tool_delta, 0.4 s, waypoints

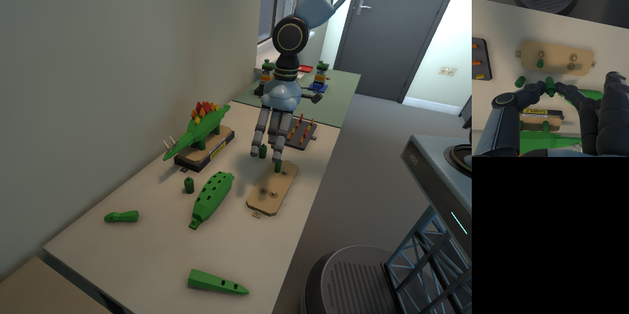R 128 404 624, -2 100 -5, -38 -5 -92, 12, tips 0 -19 174, 30 108 170, 0 17 177, -30 108 170. Base. Camera 569, 2 61 79, 100 -2 0

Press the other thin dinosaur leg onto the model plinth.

R540473562500500510488t500537478i500501500m500445459r500501500
